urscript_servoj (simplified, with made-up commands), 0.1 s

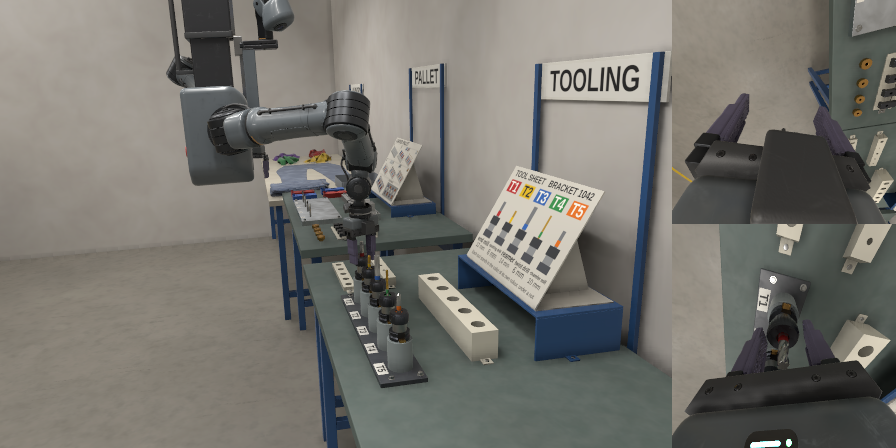R joints 101 43 -124 122 -63 -7 -128, 375 -218 964, 0 -1 -100, 92 40 0, 51. L joints 45 143 -74 131 -56 16 154, 100 581 1108, 0 0 -100, 91 -41 0, 94. Torso joints 507. Base. Camera 69 -1671 1446, 15 96 -25, 98 -17 -5
right: servoj([1.7597, 0.7532, -2.1670, 2.1353, -1.1050, -0.1275, -2.2405])
right: rq_move(115)
left: servoj([0.7859, 2.4950, -1.2947, 2.2813, -0.9804, 0.2870, 2.6796])
left: rq_move(0)
set_torso([0.507])
set_base([0.000, 0.000, 0.0000])

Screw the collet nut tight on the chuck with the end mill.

right: servoj([1.7650, 0.7503, -2.1795, 2.1348, -1.0925, -0.1294, -2.6689])
right: rq_move(224)
left: servoj([0.7865, 2.4938, -1.2961, 2.2811, -0.9797, 0.2855, 2.6798])
set_base([0.000, 0.000, -0.0001])
